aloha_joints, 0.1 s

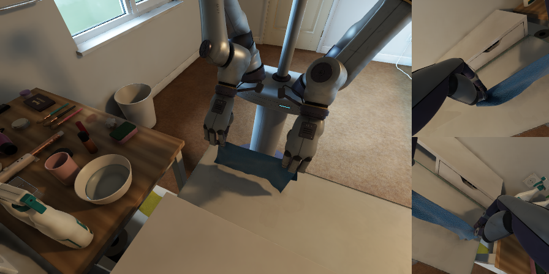R joints -22 40 93 122 -31 -121, 543 -18 876, -4 0 -100, 100 7 -4, 0, tips 17 42 137, 23 55 138, 5 53 138, -12 53 134. L joints -6 26 130 -113 26 114, 524 186 876, -4 0 -100, -99 -13 4, 0, tips 17 -41 138, 23 -55 138, 6 -54 139, -12 -53 133. Camera 924 191 1358, -56 -40 -73, -54 84 -5
[-0.099, 0.451, 2.261, -1.966, 0.457, 1.986, 0.00, 0.017, -0.041, 0.138, 0.023, -0.055, 0.138, 0.006, -0.054, 0.139, -0.012, -0.053, 0.133, -0.377, 0.705, 1.628, 2.121, -0.535, -2.115, 0.00, 0.017, 0.042, 0.137, 0.023, 0.055, 0.138, 0.005, 0.053, 0.138, -0.012, 0.053, 0.134]

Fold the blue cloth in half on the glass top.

[-0.189, 0.347, 2.344, -1.642, 0.467, 1.754, 0.00, 0.020, -0.074, 0.123, 0.021, -0.036, 0.129, 0.005, -0.043, 0.133, -0.012, -0.053, 0.133, -0.402, 0.612, 1.725, 2.249, -0.592, -2.200, 0.00, 0.020, 0.073, 0.123, 0.021, 0.035, 0.129, 0.005, 0.045, 0.134, -0.012, 0.053, 0.134]
